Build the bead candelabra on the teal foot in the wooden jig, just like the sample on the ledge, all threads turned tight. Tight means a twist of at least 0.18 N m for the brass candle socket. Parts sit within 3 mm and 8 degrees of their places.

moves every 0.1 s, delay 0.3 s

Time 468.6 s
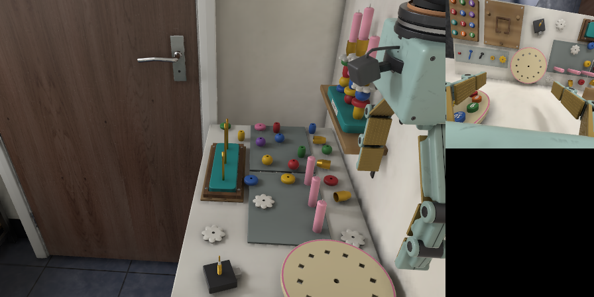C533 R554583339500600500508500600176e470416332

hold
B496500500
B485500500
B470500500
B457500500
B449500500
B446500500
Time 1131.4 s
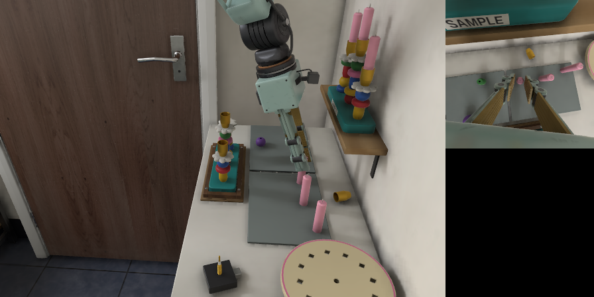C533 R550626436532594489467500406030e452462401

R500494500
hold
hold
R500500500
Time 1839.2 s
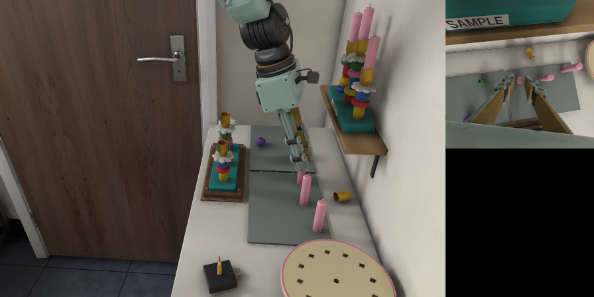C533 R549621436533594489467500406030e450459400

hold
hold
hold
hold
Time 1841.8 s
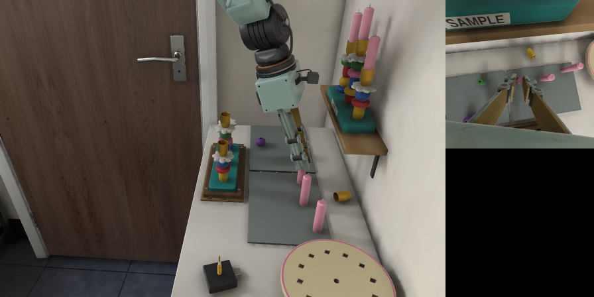C533 R549628436532594489467500406018e453464402

R500491500
R500484499
R499490499
R500504500
R501512500
R500510500
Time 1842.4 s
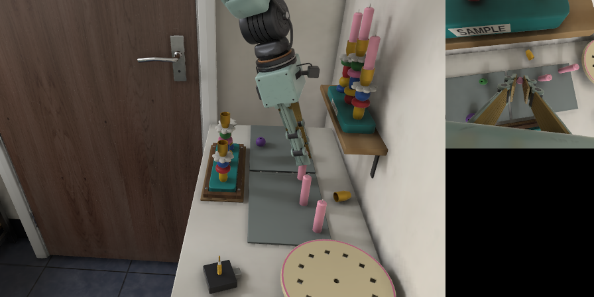C533 R549624436532594489467500406018e451461400

R500506500
hold
hold
hold
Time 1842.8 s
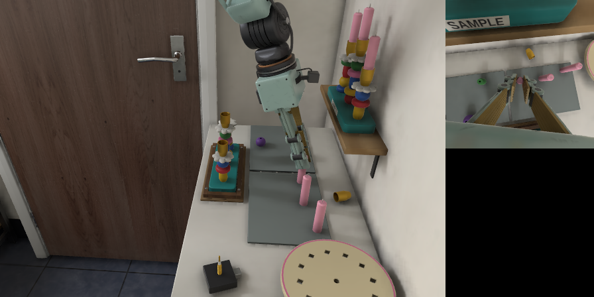C533 R549628436532594488467500406018e453464401

R500501500500500500511
R500500500
hold
hold
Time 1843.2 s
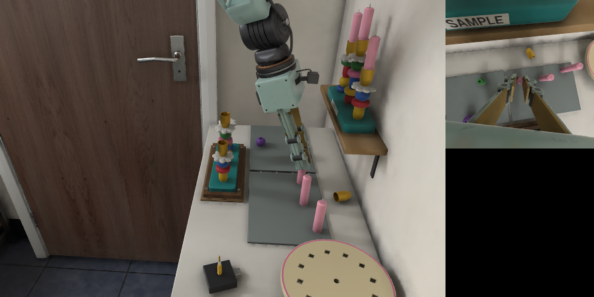C533 R549628436532594489467500406019e453464401

hold
hold
hold
hold
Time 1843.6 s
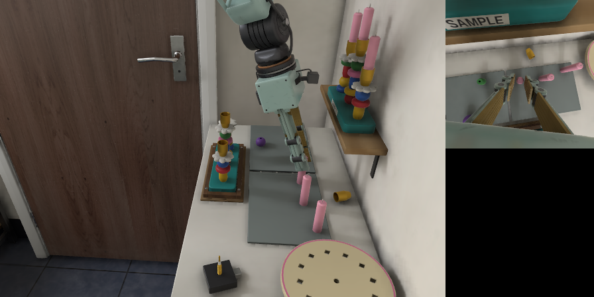C533 R549628436532594489467500406030e453464401

hold
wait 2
R500483500
R500468500500500500506
R499467500
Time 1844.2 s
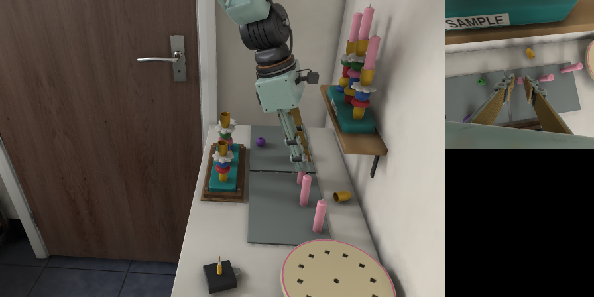C533 R549628436532594489467500406030e453464401

R500480500
R500493500
hold
R501500500
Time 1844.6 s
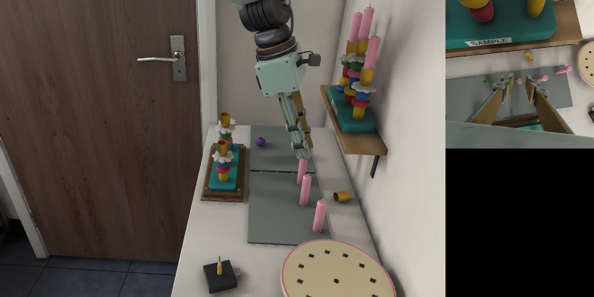C533 R549617436533594489467500406036e449457399

hold
hold
hold
R500516500
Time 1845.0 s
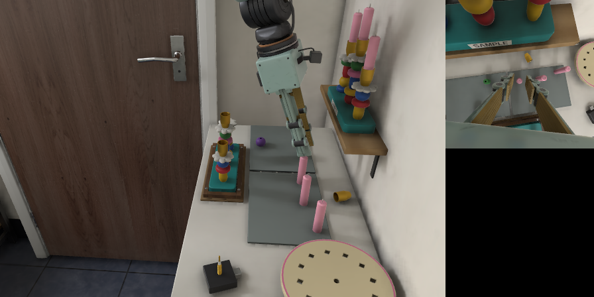C533 R549616436532594489467500406036e449456399

R500530500
R501533500
R500522500
R500510500
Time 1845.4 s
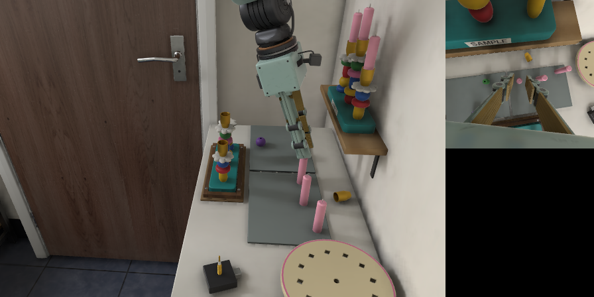C533 R550622436532594488467500406036e451460400

hold
hold
R500499500500500500478
hold
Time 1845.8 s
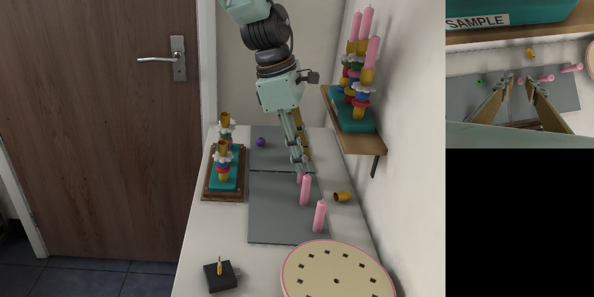C533 R550628436532594488467500406036e453464401

hold
hold
hold
hold
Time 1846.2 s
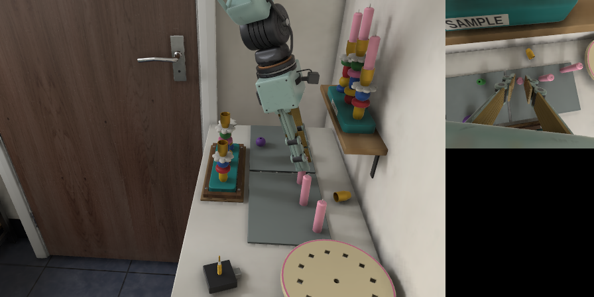C533 R550628436532594488467500406019e453464401

R500500500500500500493
R500500500500500500504
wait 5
R500491500
R500484500
R499490500
R500504501
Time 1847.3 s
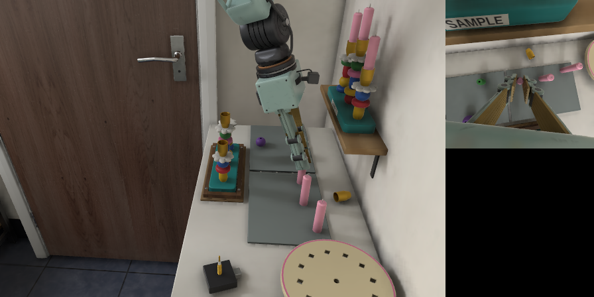C533 R550627436533594488467500406018e452463401

R501512501
R500510500
R500506500
hold
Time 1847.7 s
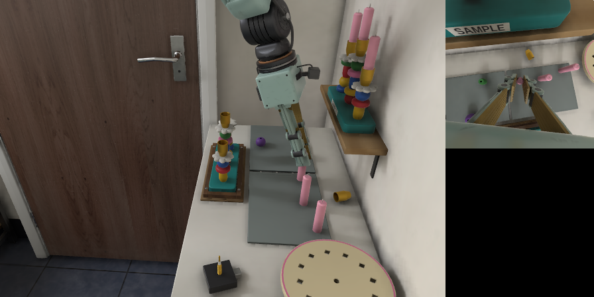C533 R550627436532594488466500406018e452463401

hold
hold
R500501500500500500511
hold
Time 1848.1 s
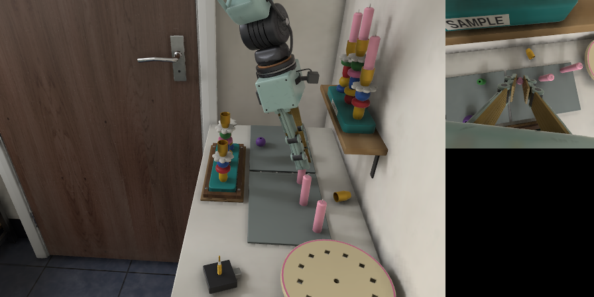C533 R550628436532594488467500406018e453464401

R500500500
hold
hold
hold
hold
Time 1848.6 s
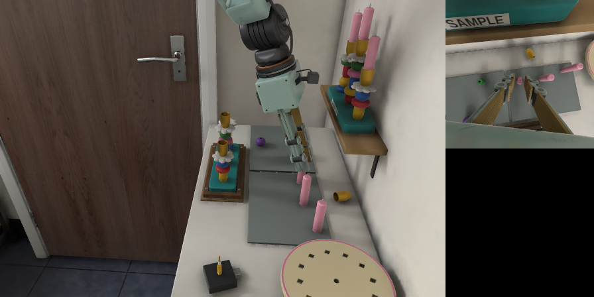C533 R550628436532594488467500406030e453464401

R500483500
R500468500500500500506
R499467500
R500481500500500501500
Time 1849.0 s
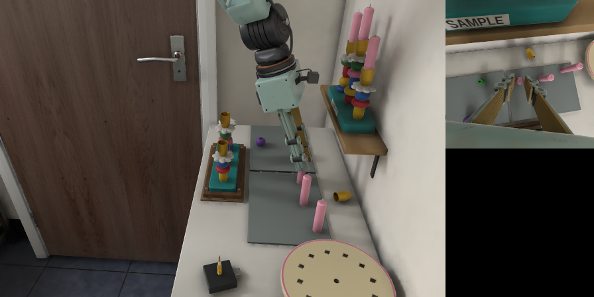C533 R550626436533594488467500406030e452462401

R500493500
hold
hold
hold
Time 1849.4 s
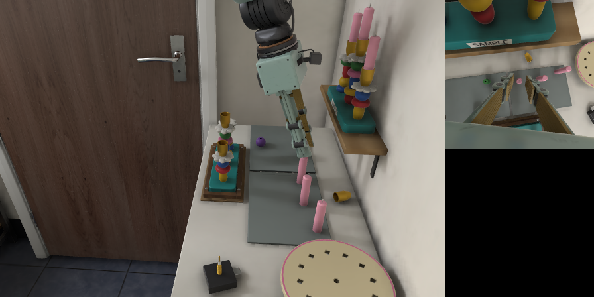C533 R549616436532594489467500406036e449457399

hold
hold
R500515500
R500529500
R501533500
